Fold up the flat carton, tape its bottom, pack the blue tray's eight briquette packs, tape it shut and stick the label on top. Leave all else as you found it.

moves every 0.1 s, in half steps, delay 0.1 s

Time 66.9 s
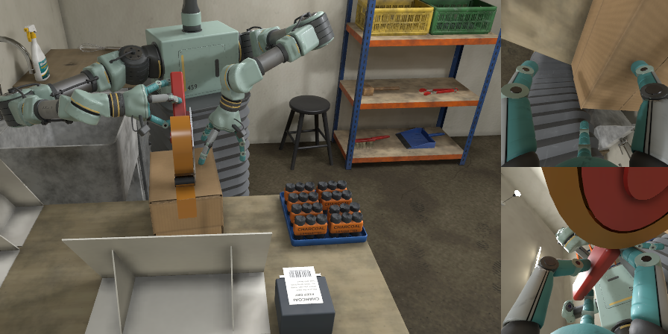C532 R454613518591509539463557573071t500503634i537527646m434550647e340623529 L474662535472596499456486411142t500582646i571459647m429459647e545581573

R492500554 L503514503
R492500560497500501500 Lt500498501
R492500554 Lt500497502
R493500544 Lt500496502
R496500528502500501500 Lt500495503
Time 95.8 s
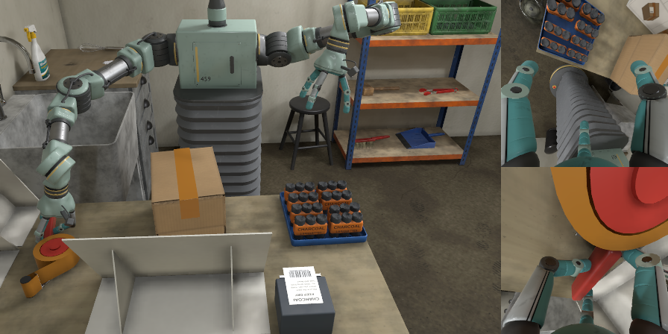C532 R360705492477597503404478481071t500503634i536528646m433548647e366626558 L549625544476596483453473416142t500582647i571459647m429459647e604581610

Rt500489498m504492503
Rt500488498i491486496m503491502
Rt500485501m500492501
Rt500480505i494490497m502495501
hold
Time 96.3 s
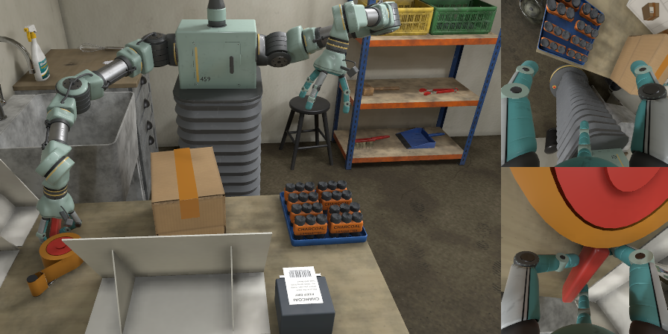C532 R359706492477597503404478481066t500481632i530511643m437533651e366626558 L549625544476596483453473416142t500582647i571459647m429459647e604581610

Rt500503506
Rt500508503
hold
Rt500508498
Rt500511496
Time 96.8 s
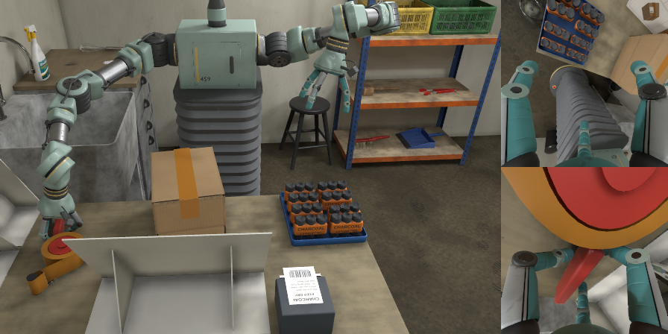C532 R360706492477597503404478481066t500474640i527507642m438531651e366626558 L549625544476596483453473416142t500582647i571459647m429459647e604581611

Rt500513494
Rt500487507i502509504m498505495 Lt500492500i493504500m507504500
Ri503508504m501504495 Lt500488500i489506500m510506500
Rm501503496 Lt500489499m509505499
Rm506498498 Lt500492499i491505499m508505499
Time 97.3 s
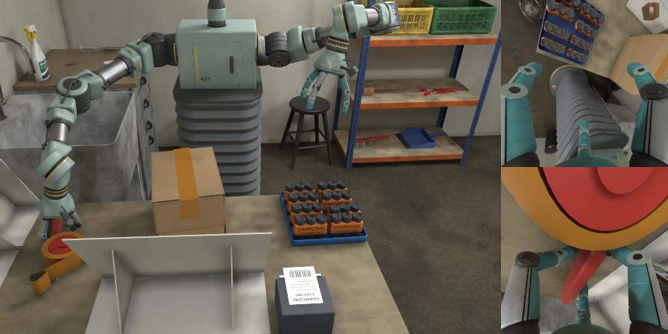C532 R360706492477597503404478481072t500470644i529515646m439534649e366626558 L549625544476596483453473416132t500574647i564463647m436463648e604581611

Rm509495499 Lt500494500i490506500m509505500
Rm509495499 Lt500495500i490506500m510506500
Rm510494500 Lt500495500i489506500m510506500
Rm511494500 Lt500493500i490506500m510506500
Rm511494500 Lt500492500i490506500m510506500
